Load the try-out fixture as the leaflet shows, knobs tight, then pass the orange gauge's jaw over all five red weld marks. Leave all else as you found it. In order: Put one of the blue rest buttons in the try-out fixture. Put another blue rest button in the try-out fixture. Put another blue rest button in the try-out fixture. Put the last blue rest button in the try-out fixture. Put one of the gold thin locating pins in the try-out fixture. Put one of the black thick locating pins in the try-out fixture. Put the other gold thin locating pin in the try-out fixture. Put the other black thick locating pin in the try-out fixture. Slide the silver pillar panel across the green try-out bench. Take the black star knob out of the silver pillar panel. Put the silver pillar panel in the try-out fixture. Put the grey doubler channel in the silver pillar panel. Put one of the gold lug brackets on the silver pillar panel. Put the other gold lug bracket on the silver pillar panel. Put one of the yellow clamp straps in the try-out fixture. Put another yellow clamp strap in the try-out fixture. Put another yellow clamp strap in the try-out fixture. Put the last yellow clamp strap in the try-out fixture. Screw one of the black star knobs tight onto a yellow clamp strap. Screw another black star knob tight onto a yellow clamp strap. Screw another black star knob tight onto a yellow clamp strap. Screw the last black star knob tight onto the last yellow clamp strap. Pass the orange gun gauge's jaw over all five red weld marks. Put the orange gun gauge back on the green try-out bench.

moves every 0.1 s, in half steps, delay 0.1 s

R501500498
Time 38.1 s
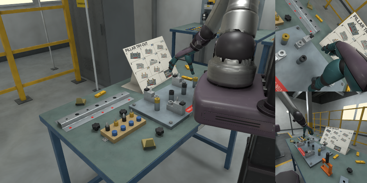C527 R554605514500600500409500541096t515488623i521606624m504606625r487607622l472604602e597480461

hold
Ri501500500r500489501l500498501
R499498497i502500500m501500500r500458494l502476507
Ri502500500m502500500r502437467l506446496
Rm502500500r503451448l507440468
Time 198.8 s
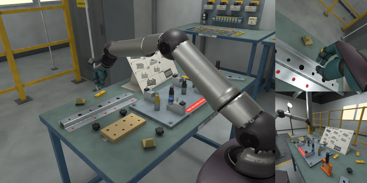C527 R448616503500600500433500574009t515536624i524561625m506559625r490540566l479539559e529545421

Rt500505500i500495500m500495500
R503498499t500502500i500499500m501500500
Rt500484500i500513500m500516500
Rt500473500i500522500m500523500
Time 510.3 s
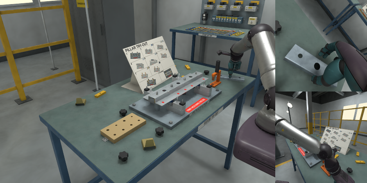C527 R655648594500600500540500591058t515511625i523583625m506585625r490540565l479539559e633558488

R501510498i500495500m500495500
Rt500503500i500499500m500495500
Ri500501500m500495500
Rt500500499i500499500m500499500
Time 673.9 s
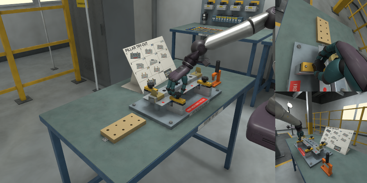C527 R544622483501600500402501481028t513524624i525566625m506568625r490540560l479539554e649529490

R503500499500590500500e415380314
R503500499502582501500e416414328
R503500499502576501500t509531489m500484494r500501498l500501498
R503498499502576501500e433460369
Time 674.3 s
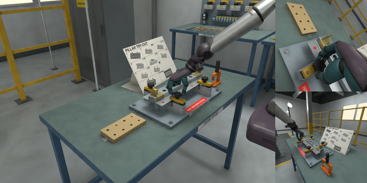C527 R544622483501600500404501529027t511525624i525566625m506568625r490541557l479540552e636513463

R503498499502576501500
R503498499502578501500
R503498499502578501500t511531489i496483494r499501500l500501500
R503498499502594501500
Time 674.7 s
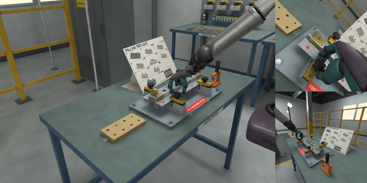C527 R544622483501600499424501565027t511525624i525566625m506569625r490542556l478541551e628510449

R503498499502618501500
R503498499503640499500e417524514
R503498499503654499500t514531489
R503498499501658498500
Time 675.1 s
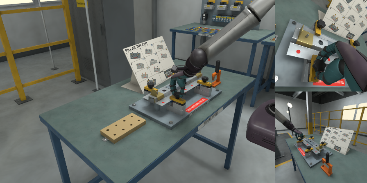C527 R544622483499600499475501597027t507525623i525565625m507568625r489543556l478542551e618512449

R504498497501660498500t520531489
R505498496499630497500t523531489
R505496496500586496500t526531488i496484494
hold
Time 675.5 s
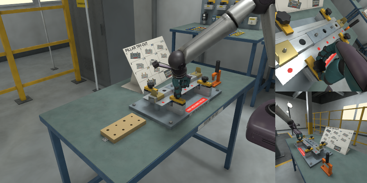C527 R544622484499600500550500586025t502527622i526564625m507568625r489543556l478542551e604519452

Ri495483494m498483493
hold
hold
R505496496497498501500t524530490i494482493
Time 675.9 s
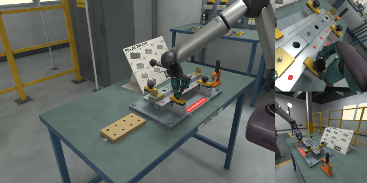C527 R544622484500600501559499581024t502527622i527564625m506568625r489543556l478542551e602520453

R504496497497460501500t513514498i497491498m500492498
R504496497498422499500t500499500i500501500m501500500
R505496496500422500500t500498500i500502500m500502500
Rt498496499i500504499m500505499
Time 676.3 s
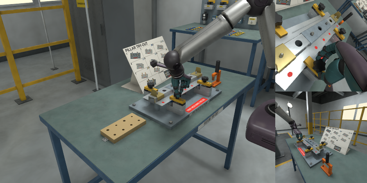C527 R544622483500600500538500592027t503525623i527567626m506569626r489543556l478542551e608516451

R501500498500476500500t503489500i500511499m500512499r500499502l500499502
Rt508488501i499515499m500512500r501497504l500499503
Rt509491501i497511500m500506500r500498506l501498505
Rt508496501i497503500l501499503
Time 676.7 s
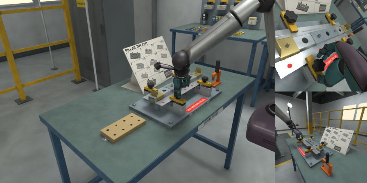C527 R544622483500600500523500597050t508515623i526580625m506581625r490540559l478541553e610515450

Rt505499501i498499501m500499500r500500502l501498503
Rr500500502l501499503
R504498500r500500502
R504496502r500500502
Rr500500502l500500501
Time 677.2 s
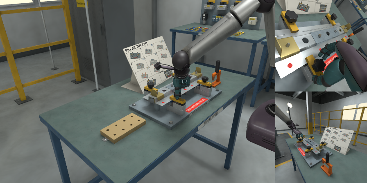C527 R544622483500600500523500597053t514513624i524581626m506580625r490540564l479539558e610515450

R504498502l500500501
hold
hold
R505476503t501500500
R510452508500498500500
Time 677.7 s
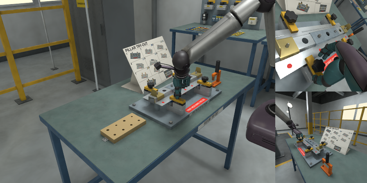C527 R545621484500600500523500597053t515513624i524581626m506580625r490540566l479539559e610515450

R522436521500492500500
R537436536500486500500
R558446561500480500500
R575454580500474500500t500505500i500495500m500495500
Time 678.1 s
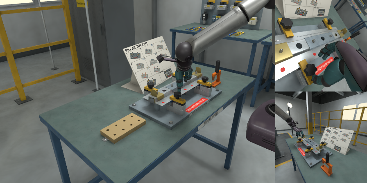C527 R549612488500600500517500598053t515513624i524581626m506580625r490540566l479539559e619511447

R593464601500468500500
R606472615500462500500t500505500i500495500m500495500
R613480622500460500500t500504500i500494500m500496500
R618486626500458500500t500504500m500496500
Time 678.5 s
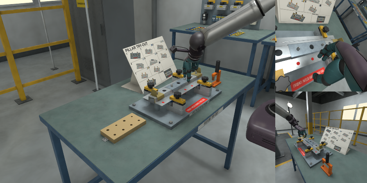C527 R563608505500600499499501600041t515518624i524574626m506574625r490540566l479539559e632508442

R618490626502458501500t500504500
R617490628502458501500t500504500i500497500m500498500
R614492624502460501500t500502500i500500499
R610490620502462501500i500501500
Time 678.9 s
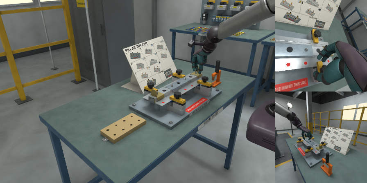C527 R581607525500600499476501597033t515523624i524570625m506571625r490540566l479539559e638507442

R607490616503462499500
R604490614504462500500m500501500e541510566
R606492615503462499500
R610492620502460501500
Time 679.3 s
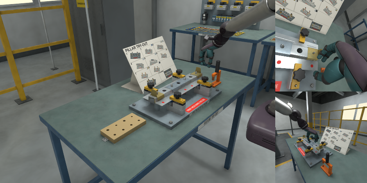C527 R597605543501600499457501590034t515523624i524572626m506572625r490540566l479539559e643509451

R615492623502460501500
R616492625501458503500
R609492617502460501500
R595492600502466501500
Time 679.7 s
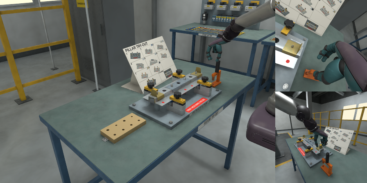C527 R614604563500600499439501579034t515523624i524572626m506572625r490540566l479539559e656515467

R571494574502474501500
R543496542
R522498519
hold
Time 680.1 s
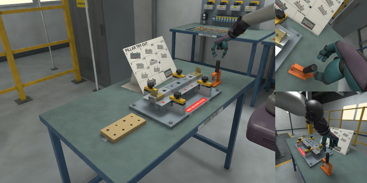C527 R623604573500600500430500572034t515523624i524572626m506572625r490540566l479539559e663521475

hold
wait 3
R497498496
R497498494
hold
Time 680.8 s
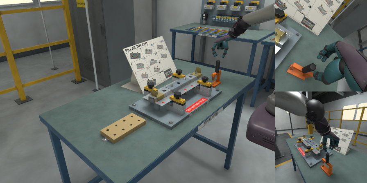C527 R623604573500600500430500572034t515523624i524572626m506572625r490540566l479539559e663521475

hold
hold
hold
R499526497
R498552499
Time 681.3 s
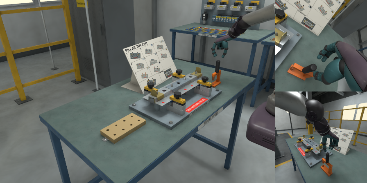C527 R623604573500600500430500572034t515523624i524572626m506572625r490540566l479539559e663521475

R498574499500498500500
R501576498t500505500i500494500m500496500
R501558498
R502534496t500505500i500494500m500496500
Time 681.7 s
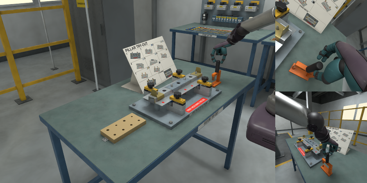C527 R623616573500600500430500571027t515526624i524567626m506569625r490540566l479539559e665524480

R499516497t500504500i500494500m500496500
Rt500501500i500494500m500496500
R499500497t500499500i500494500m500496500
Ri500499500m500496501
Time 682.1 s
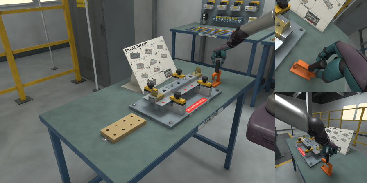C527 R623618573500600500429500571020t515527625i524561626m506564625r490540566l479539559e665525481

Ri500500499m500496500
Rm500495500
Rm500497500
Rt500509498i499495499m500497498
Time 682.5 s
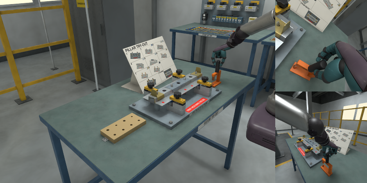C527 R623618573500600500429500571019t515526625i524561625m506560626r490540566l479539559e665525480

Rt501516496i499492498m500495497r500500497l501500497
Rt501514496
Rt501515496i499492498m500493497r500500497
R501496498t501514496r500500497l501500497
R501494498
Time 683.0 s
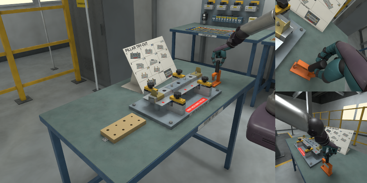C527 R623618573500600500430500571016t515529624i524560625m507560625r490540562l479539556e665525480

R499490497r500500497l500500498
R500488496r500501497l500500498
R500484496t501515496i498492497
R500482496t501514496r500501498l500501498
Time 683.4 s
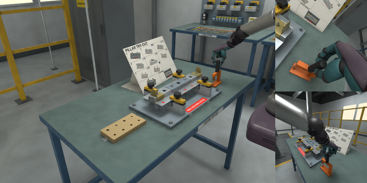C527 R623617573500600500430500571016t515529624i525560626m507560625r490540559l479539553e665525480

R501482498r500501498
R501480498t502516495l500501499
R501482498t502518494i498491496m499492496r500501499l500501499
R499484497t503520494i498489496m499491496r499501499
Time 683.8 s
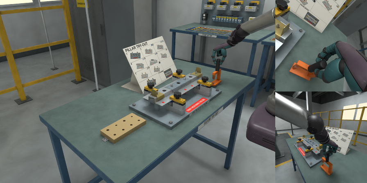C527 R623615573500600500430500571016t515529624i524560625m507560625r490541557l479540552e665524479

R500488496r499501499l500501499
Rr500501499
Rl500501500
hold
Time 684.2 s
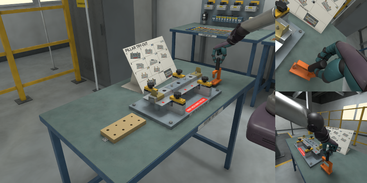C527 R623614573500600500430500571016t515529624i525560625m506560625r490542556l478541551e665523479

R501496498
hold
R499492497
R499470493500504500500
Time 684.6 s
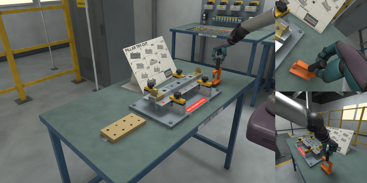C527 R623613573500600500430500571016t515529624i525560625m506560625r490543556l478542551e665523479

R498444487502510501500
R496424477502520501500
R493418467500532500500
R489422453500546500500
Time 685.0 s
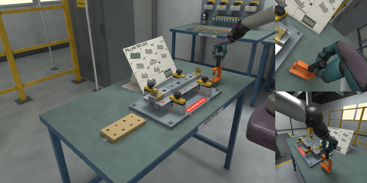C527 R622606571500600500434500575016t515529624i525560625m506560625r490543556l478542551e661518472

R485430439501560498500
R483442427501574498500
R481450419501582498500
R480460416502586501500
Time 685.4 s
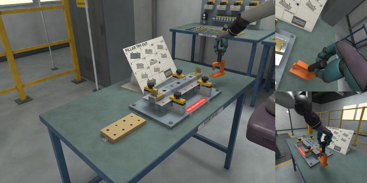C527 R620596562501600500462500592016t515529624i525560625m506560625r490543556l478542551e648510455

R480468416502586501500
R482476417502586501500
R483482415501590498500
R482488412501594498500
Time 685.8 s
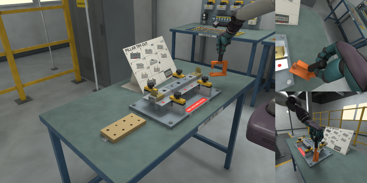C527 R616592549500600500507500600016t515529624i525560625m506560625r490543556l478542551e641507441

R483500415502592496500
R486512422502586496500
R488530434502572496500
R490544447501558498500
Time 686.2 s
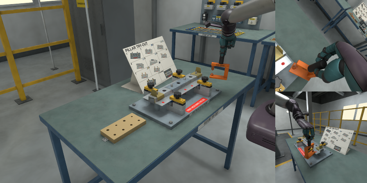C527 R614592536500600501553500585016t515529624i525560625m506560625r490543556l478542551e640507438

R492560461499542497500i497488496
R496568475498528499500
R497556485498516499500
R500534491
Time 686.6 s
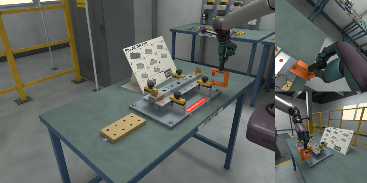C527 R612601530501600501571499571016t515529624i524560625m506560625r490543556l478542551e637507444

hold
hold
hold
hold
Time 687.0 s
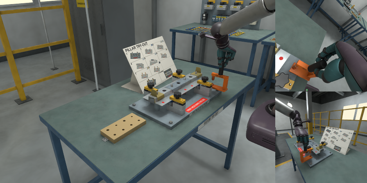C527 R612604529501600500572499569016t515529624i524560625m506560625r490543556l478542551e637508445

R503498499
R504498500
R506500501
hold
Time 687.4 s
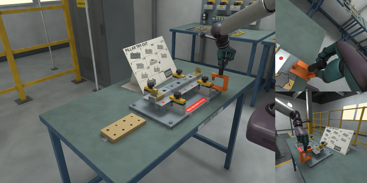C527 R612604529501600500572499569016t515529624i524560625m506560625r490543556l478542551e637508445

hold
Ri497487495m500492497
hold
hold
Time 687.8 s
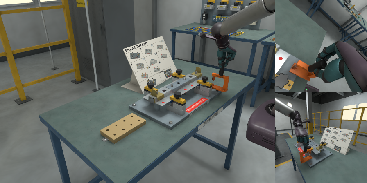C527 R613605529501600500572499569016t515529624i524560625m506560625r490543556l478542551e637508445

R479496521
R457494540
R439494560
R438496564
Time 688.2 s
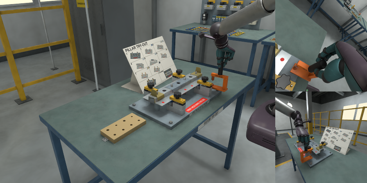C527 R609604533501600500572499569016t515529624i524560625m506560625r490543556l478542551e634509450

R453498547
hold
R491496509502498501500
hold
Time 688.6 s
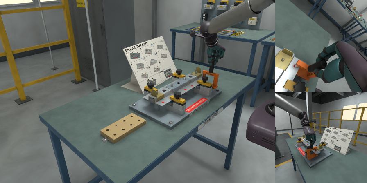C527 R602605540501600500572499569016t515529624i524560625m506560625r490543556l478542551e630511456

hold
hold
R523498479
R544498458
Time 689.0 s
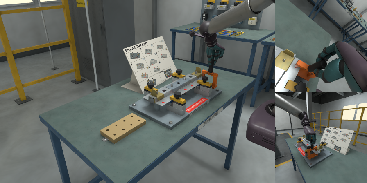C527 R601604540501600501572499570016t515529624i524560625m506560625r490543556l478542551e630511456

R569498433
R579498418
R576498412
R559498409
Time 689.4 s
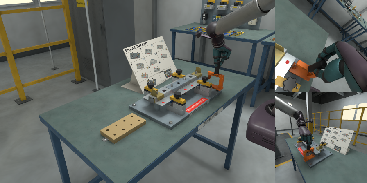C527 R611604530501600501572499570016t515529624i524560625m506560625r490543556l478542551e637507444

R522498410
R484498409
R448498408
R427498409
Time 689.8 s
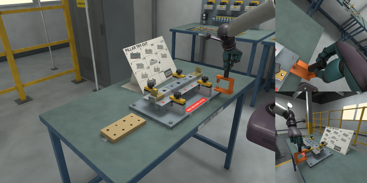C527 R614604516501600501572499570016t515529624i524560625m506560625r490543556l478542551e642506434

R416498420
R413498434
R411498471
R411498508
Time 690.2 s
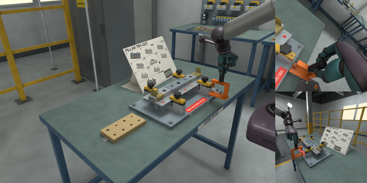C527 R601604504501600501572498570016t515529624i524560625m506560625r490543556l478542551e640507435

R410498547t501519494m500493497
R413498571
R419498576
R431498572e450524575
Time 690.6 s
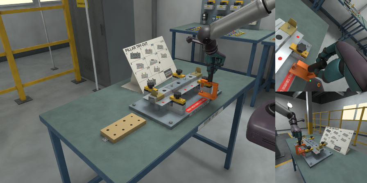C527 R587604510501600500572499570016t515529624i524560625m507560625r490543556l478542551e630509447

R454498550
hold
hold
hold
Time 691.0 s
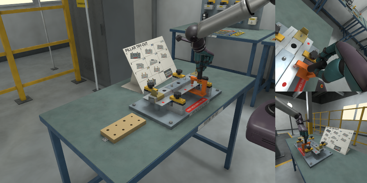C527 R579604518501600500572499570016t515529624i524560625m507560625r490543556l478542551e626511454

hold
R480498478
R457498454500502500500
R438498434
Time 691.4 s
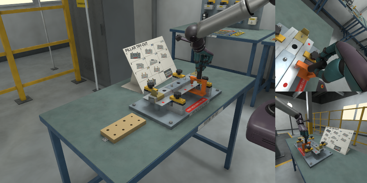C527 R578604517501600501572499570016t515529624i524560625m507560625r490543556l478542551e625511454

R434498429500502500500
R453498449
R473498469
hold
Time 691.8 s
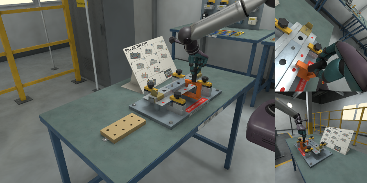C527 R569604507501600501572498569016t515529624i524560625m507560625r490543556l478542551e621512454

hold
hold
hold
R480498478
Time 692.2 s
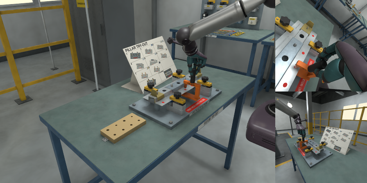C527 R568605506501600501573499569016t515529624i524560625m507560625r490543556l478542551e621512454

R458498456500502500500
R439496437
R436496433
R453496449t503519494
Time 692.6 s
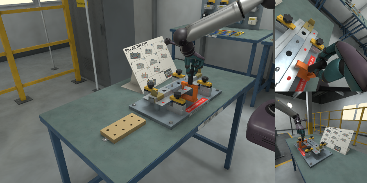C527 R561604500501600501573498568016t515529624i524560625m507560625r490543556l478542551e617514454

hold
hold
hold
hold
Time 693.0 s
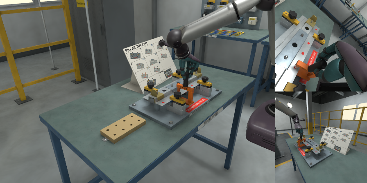C527 R557604495501600501573498568016t515529624i524560625m507560625r490543556l478542551e615514454

R523498479499498502500
R544498458
R567498432
R579496418500498500500
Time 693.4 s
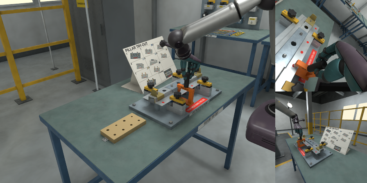C527 R560605492501600500573499569016t515529624i524560625m507560625r490543556l478542551e619512451

R576498412
R562498408
R525498409
R486496410e492500498
